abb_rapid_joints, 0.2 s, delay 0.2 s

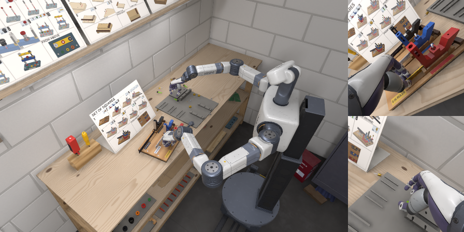R joints 85 38 -85 73 69 -54 51, 733 -198 103, 3 25 -97, 100 -10 0, 20, tips 15 22 124, 15 71 125, 6 44 74, -10 40 66, -21 39 59. L joints 85 55 -96 105 57 -51 47, 598 211 48, 3 -2 -100, -96 27 -3, 2, tips 15 -37 125, 21 -55 127, 4 -53 126, -12 -54 122, -27 -54 110. Torso joints 668. Base. Camera 216 1123 1253, 26 -67 -70, -93 -36 -1
T_ROB_R: MoveAbsJ [85.1,38.1,-85.3,73.4,68.7,-54.2,51.1], vmax, fine, tool0;
T_ROB_R: g_MoveTo 20.4;
T_ROB_R: Set_thumb [15.0,22.0,124.1];
T_ROB_R: Set_index [14.9,71.2,124.9];
T_ROB_R: Set_middle [6.2,43.5,74.1];
T_ROB_R: Set_ring [-9.7,39.9,65.8];
T_ROB_R: Set_little [-21.0,38.6,59.2];
T_ROB_L: MoveAbsJ [85.1,54.7,-95.5,105.3,57.3,-51.4,47.4], vmax, fine, tool0;
T_ROB_L: g_MoveTo 1.6;
T_ROB_L: Set_thumb [15.0,-37.2,124.9];
T_ROB_L: Set_index [21.3,-54.5,126.7];
T_ROB_L: Set_middle [3.5,-53.1,125.5];
T_ROB_L: Set_ring [-12.1,-54.2,121.9];
T_ROB_L: Set_little [-27.4,-54.1,109.5];
Set_torso [667.5];
Set_base [0.0,0.0,0.0];

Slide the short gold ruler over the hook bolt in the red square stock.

T_ROB_R: Set_thumb [15.2,21.2,124.0];
T_ROB_R: Set_index [14.7,70.9,124.8];
T_ROB_R: Set_middle [6.1,43.7,73.8];
T_ROB_R: Set_ring [-9.8,39.9,65.7];
T_ROB_R: Set_little [-21.1,38.8,58.8];
T_ROB_L: MoveAbsJ [84.9,53.6,-95.3,105.6,56.3,-52.2,48.9], vmax, fine, tool0;
T_ROB_L: g_MoveTo 0.6;
T_ROB_L: Set_thumb [16.0,-50.1,120.2];
T_ROB_L: Set_index [20.2,-44.3,123.4];
T_ROB_L: Set_middle [4.4,-49.6,123.8];
T_ROB_L: Set_ring [-12.1,-46.7,121.9];
T_ROB_L: Set_little [-27.3,-48.4,109.5];
